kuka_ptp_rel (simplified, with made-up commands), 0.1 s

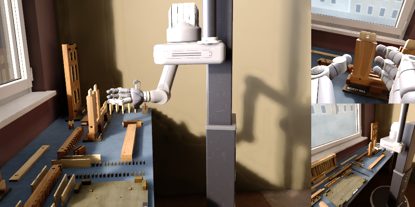R joints 82 89 19 111 -75 -81 91, 487 -163 215, 92 38 1, 38 -92 10, 56, tips 0 -40 176, 30 39 178, 0 39 178, -30 39 178. Torso joints 981. Base. Camera -147 1360 529, 24 -95 -21, -97 -24 -4

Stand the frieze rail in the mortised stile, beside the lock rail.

GRIP(56.3)
SET_base({forward -12.5, left -0.3, turn_left 3.09})
